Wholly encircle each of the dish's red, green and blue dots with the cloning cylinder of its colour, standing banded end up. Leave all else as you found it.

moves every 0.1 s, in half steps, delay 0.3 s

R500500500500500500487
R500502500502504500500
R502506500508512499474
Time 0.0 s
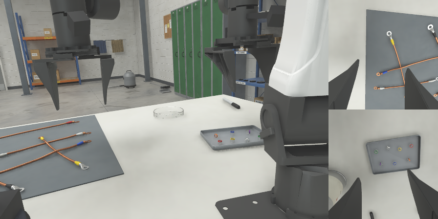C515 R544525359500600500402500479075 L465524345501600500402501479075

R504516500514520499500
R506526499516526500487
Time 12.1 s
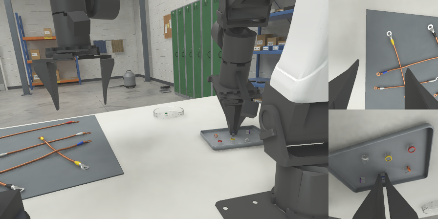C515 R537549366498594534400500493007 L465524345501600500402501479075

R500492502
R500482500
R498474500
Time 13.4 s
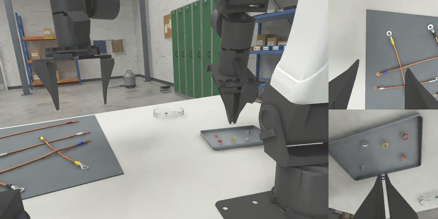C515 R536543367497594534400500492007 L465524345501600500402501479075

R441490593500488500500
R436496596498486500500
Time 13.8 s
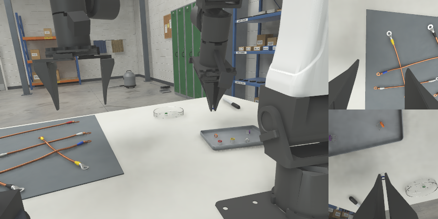C515 R527539381495594534401500485007 L465524345501600500402501479075

R432514598500488500500
R441518585498488500500
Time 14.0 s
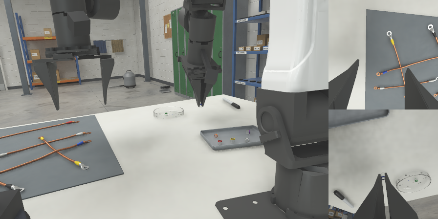C515 R521539391493594533402500480007 L465524345501600500402501479075

R453522568498488500500
R469522545498488500500
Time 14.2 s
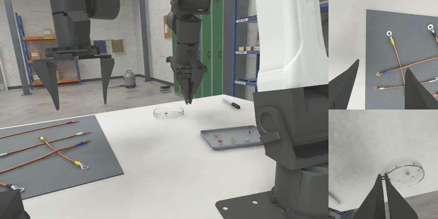C515 R515539400491594533403500476007 L465524345501600500402501479075

R483520526500492500500
R491512513500494500500
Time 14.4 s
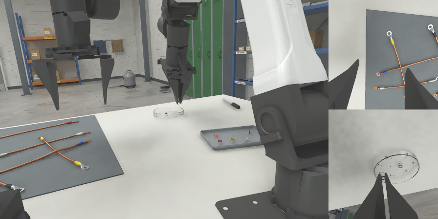C515 R509541408490594533404500472007 L465524345501600500402501479075

R495506506
R498502502
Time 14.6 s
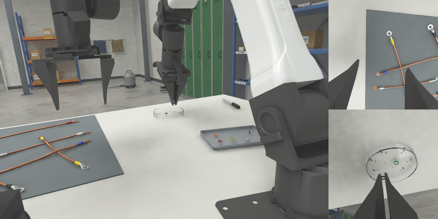C515 R507543412489594532405499469007 L465524345501600500402501479075

hold
hold
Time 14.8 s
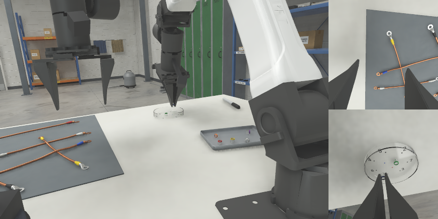C515 R506544413489594532405500468007 L465524345501600500402501479075

R496508498
R494514495
R497518494
R496520496
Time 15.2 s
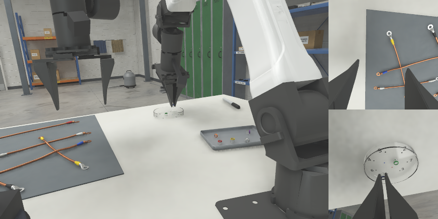C515 R506544413489594532405500468007 L465524345501600500402501479075

R496516498
R496510500
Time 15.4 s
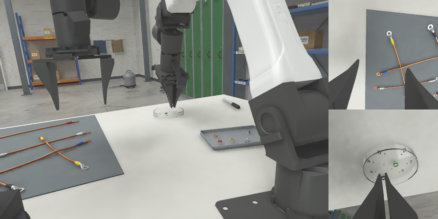C515 R506545413489594532405500467007 L465524345501600500402501479075

R498506500
hold
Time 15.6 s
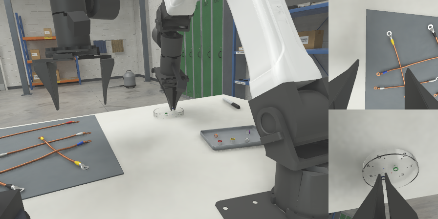C515 R506547412489594532405500467007 L465524345501600500402501479075

hold
R498506500
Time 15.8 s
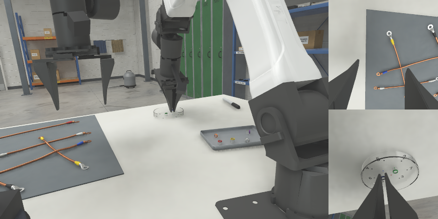C515 R505548412489594532406500467007 L465524345501600500402501479075

R498510500
R498510500
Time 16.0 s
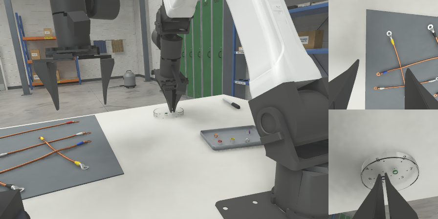C515 R505548412489594532406500467007 L465524345501600500402501479075

R498508500
hold
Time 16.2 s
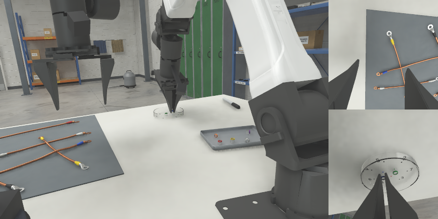C515 R505549412489594532406500467007 L465524345501600500402501479075

hold
R500500500
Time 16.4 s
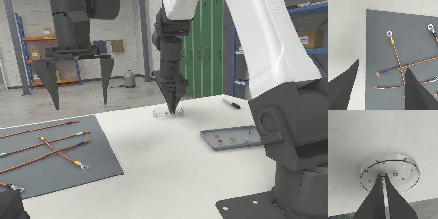C515 R505550412489594532406500467007 L465524345501600500402501479075

hold
hold
hold
R500502500500500500509
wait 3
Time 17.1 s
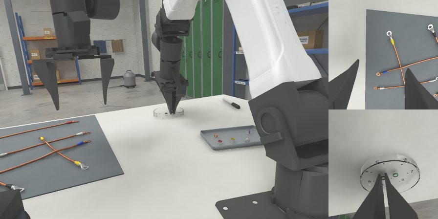C515 R505550412489594532406500467007 L465524345501600500402501479075

hold
hold
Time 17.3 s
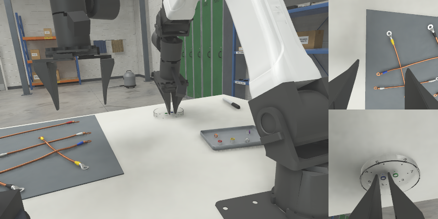C515 R505550412489594532406500467016 L465524345501600500402501479075

R498488500
R501476494
R511468471500504500500
R522466444500510500500
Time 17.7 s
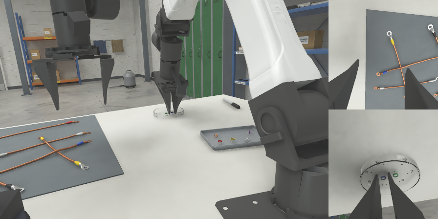C515 R505550412489594532406500467016 L465524345501600500402501479075

R534472417500514500500
R542478400500514500500
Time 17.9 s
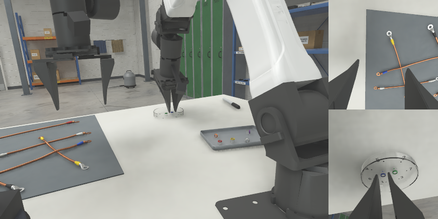C515 R506547411489594532405500467016 L465524345501600500402501479075

R543484392500516500500
R541488389500518500503
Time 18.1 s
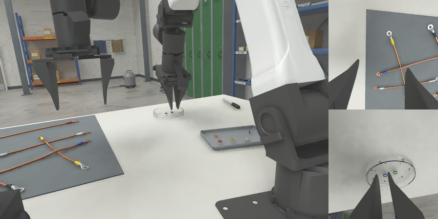C515 R508544405490594533404500471016 L465524345501600500402501479075

R541494387500520500500
R545498386500520500500
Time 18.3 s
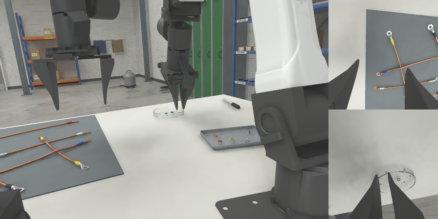C515 R512542396491594533403500475016 L465524345501600500402501479075

R545504386500520500500
R543508388498520498500
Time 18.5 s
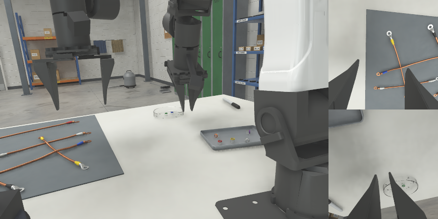C515 R516541385493594533402500481019 L465524345501600500402501479075

R538512401498518498500
R532514419500518500500
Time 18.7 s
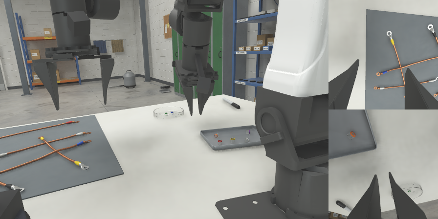C515 R520541375495594534401499487019 L465524345501600500402501479075

R521516446500514500500
R513516467500512500500
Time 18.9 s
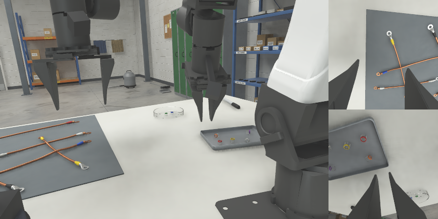C515 R524542365498594534400500494019 L465524345501600500402501479075

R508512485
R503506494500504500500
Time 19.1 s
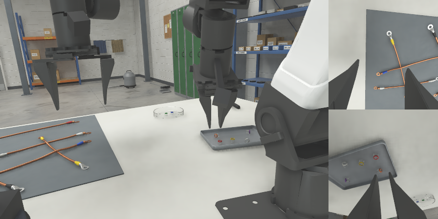C515 R526543358499594534400500499019 L465524345501600500402501479075

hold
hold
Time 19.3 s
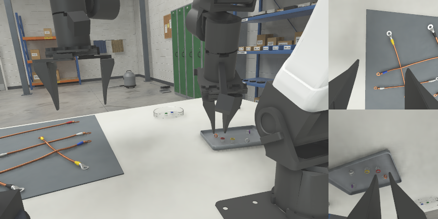C515 R527544355501594534400500502019 L465524345501600500402501479075

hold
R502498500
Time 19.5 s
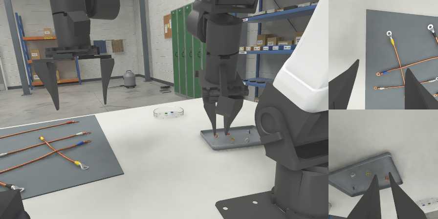C515 R527545355501594534400500503019 L465524345501600500402501479075

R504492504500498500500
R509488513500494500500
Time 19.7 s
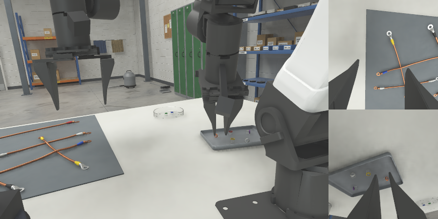C515 R527545355501594534400500503019 L465524345501600500402501479075

R519486532500490500500
R530488547500490500500
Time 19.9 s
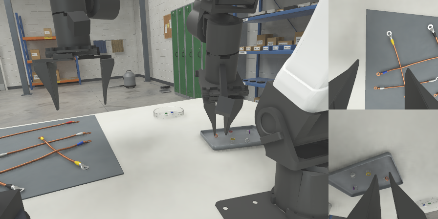C515 R528545355501594534400500503019 L465524345501600500402501479075

R533496551500488500500
R532506547500488500500
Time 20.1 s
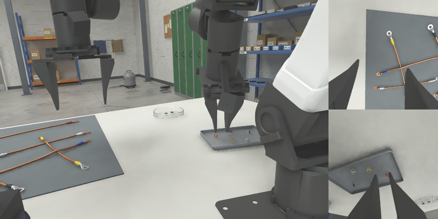C515 R528543356500594534400500501019 L465524345501600500402501479075

R521512532500488500500
R512512519500490500500
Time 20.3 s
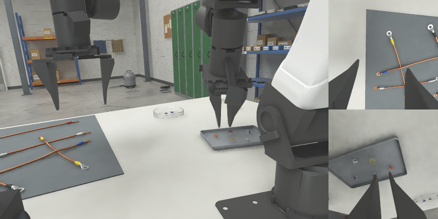C515 R532542362499594534400500497019 L465524345501600500402501479075

R505508509
hold
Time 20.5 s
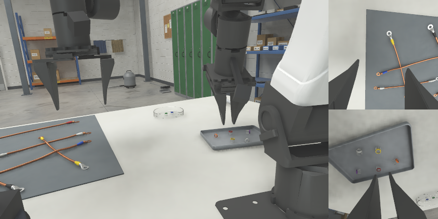C515 R534543365498594533400500494019 L465524345501600500402501479075

hold
hold
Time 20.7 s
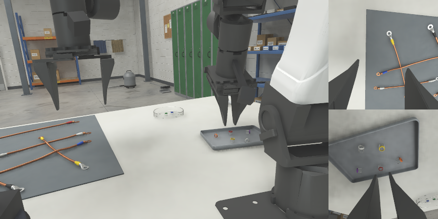C515 R535544366497594533400500490019 L465524345501600500402501479075

R500506502
R502512504
R502518504
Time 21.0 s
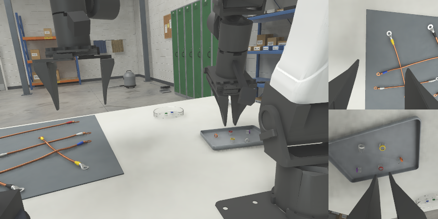C515 R535544366497594533400500490019 L465524345501600500402501479075

R502520502
R500518502
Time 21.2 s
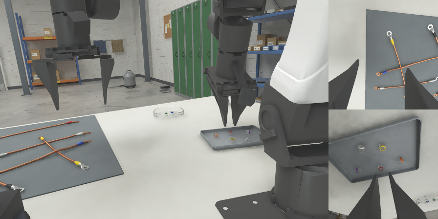C515 R535545367497594533400500490019 L465524345501600500402501479075

R500514500
R500508500
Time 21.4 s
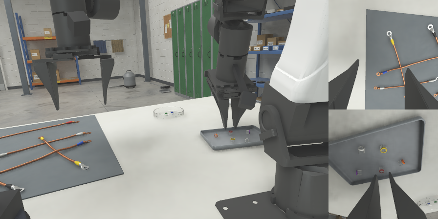C515 R536547367497594533400500490019 L465524345501600500402501479075

R500504500
hold
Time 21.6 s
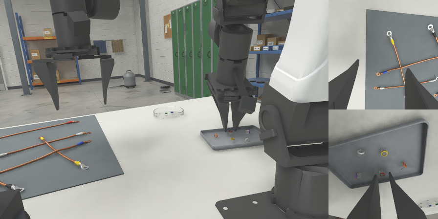C515 R536548367497594533400500490019 L465524345501600500402501479075

hold
R498502500500500500489
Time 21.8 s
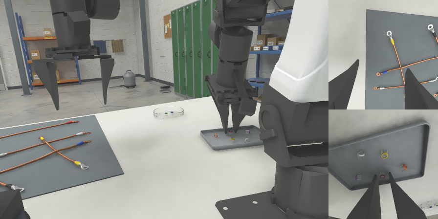C515 R536549367497594533400500490019 L465524345501600500402501479075

hold
hold
R500500502500500500497
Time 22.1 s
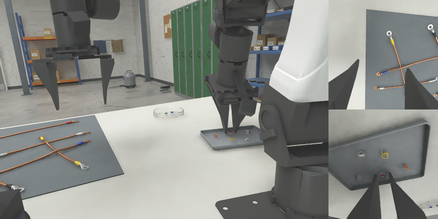C515 R536549367497594533400500490019 L465524345501600500402501479075

hold
hold
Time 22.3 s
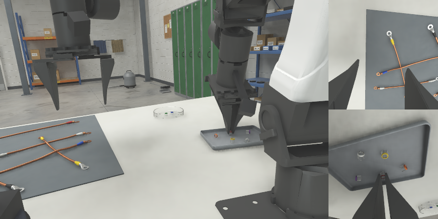C515 R536549367497594533400500490007 L465524345501600500402501479075

R500498500
R500492500
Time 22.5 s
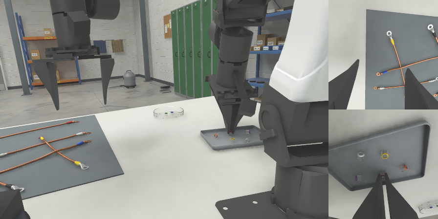C515 R536549367497594533400500490007 L465524345501600500402501479075

R502484500
R502474502
R500470502
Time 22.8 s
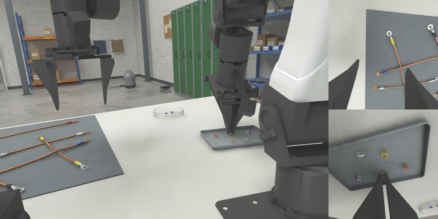C515 R536549367497594533400500490007 L465524345501600500402501479075

R500478500
hold
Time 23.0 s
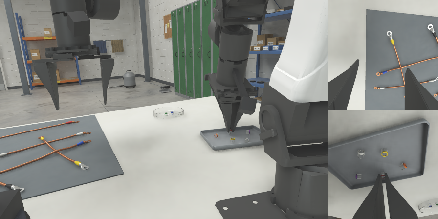C515 R536548367497594533400500490007 L465524345501600500402501479075

hold
R500498500
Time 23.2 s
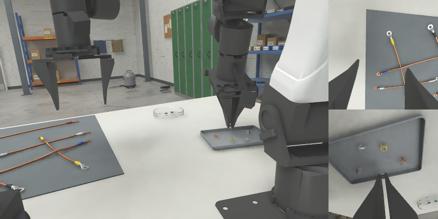C515 R536545367497594533400500490007 L465524345501600500402501479075

R500496502
R491488511500496500500
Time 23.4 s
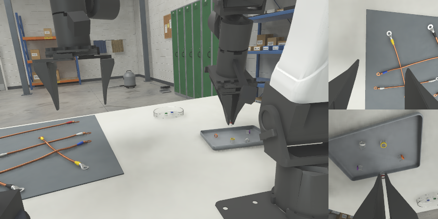C515 R536544367497594533400500490007 L465524345501600500402501479075

R480482524500494500500
R461478550500492500500
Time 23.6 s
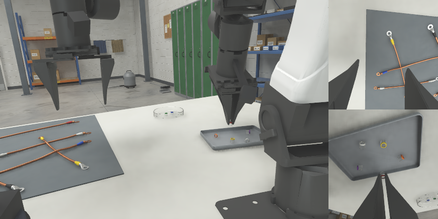C515 R536544367497594533400500490007 L465524345501600500402501479075

R447482573500490500500
R437486590500488502500
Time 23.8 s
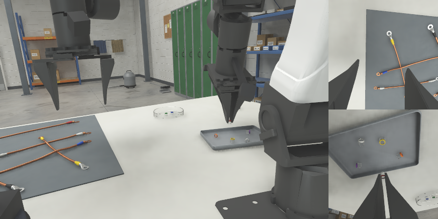C515 R535543369497594533401500489007 L465524345501600500402501479075

R432492598500488502500
R428496601500486500500
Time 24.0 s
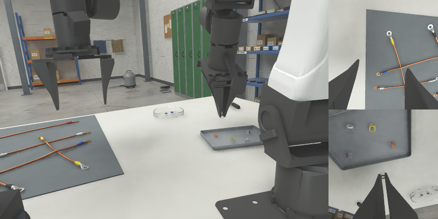C515 R531540374496594533401500486007 L465524345501600500402501479075

R426502603500486500500
R428506599498488500500
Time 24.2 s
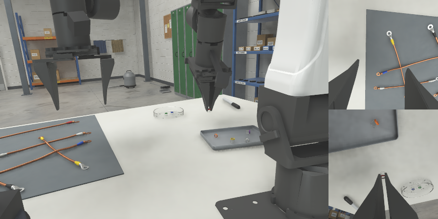C515 R525539382494594533402500482007 L465524345501600500402501479075

R430510598498488500500
R439514586498488500500
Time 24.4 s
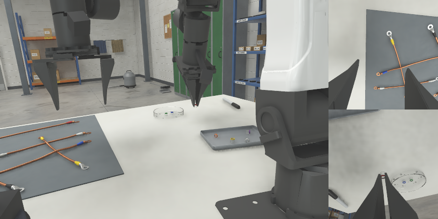C515 R518539392492594533403500478007 L465524345501600500402501479075

R449518573498488500500
R463520549498490500500
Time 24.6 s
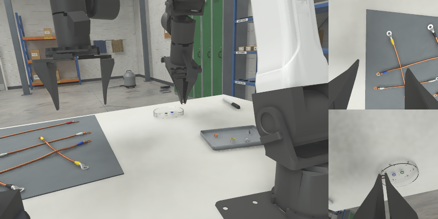C515 R511539402490594533404499474007 L465524345501600500402501479075

R479520530500492500500
R491514513500494500500
